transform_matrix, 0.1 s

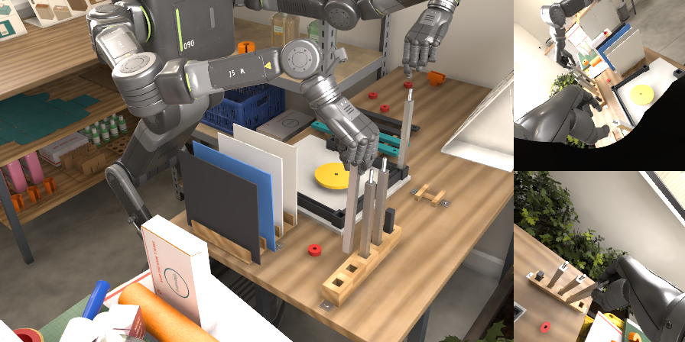R 674 -197 1074, 1 0 -100, 100 6 1, 2, tips 15 35 124, 16 60 125, 7 45 63, -10 41 57, -22 41 51. L 599 176 1113, -1 -1 -100, 3 100 -1, 18, tips 15 -24 124, 15 -70 126, 6 -44 75, -10 -41 66, -21 -40 59. Base. Camera 1095 -928 1629, -56 61 -56, 76 65 -5
right matrix: -0.055 0.998 0.007 0.674 0.998 0.055 0.003 -0.197 0.003 0.007 -1.000 1.074; gripper: 0.002; thumb: 0.015 0.035 0.124; index: 0.016 0.060 0.125; middle: 0.007 0.045 0.063; ring: -0.010 0.041 0.057; little: -0.022 0.041 0.051
left matrix: -1.000 0.029 -0.007 0.599 0.029 1.000 -0.009 0.176 0.007 -0.009 -1.000 1.113; gripper: 0.018; thumb: 0.015 -0.024 0.124; index: 0.015 -0.070 0.126; middle: 0.006 -0.044 0.075; ring: -0.010 -0.041 0.066; little: -0.021 -0.040 0.059
base: 0.000 0.000 0.000

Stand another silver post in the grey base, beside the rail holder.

right matrix: -0.211 0.977 0.003 0.635 0.977 0.211 0.008 -0.162 0.007 0.004 -1.000 1.077; gripper: 0.000; thumb: 0.018 0.061 0.113; index: 0.020 0.034 0.114; middle: 0.007 0.044 0.063; ring: -0.010 0.043 0.056; little: -0.021 0.041 0.051
left matrix: -1.000 0.029 -0.007 0.599 0.030 1.000 -0.009 0.176 0.006 -0.009 -1.000 1.113; middle: 0.006 -0.043 0.074
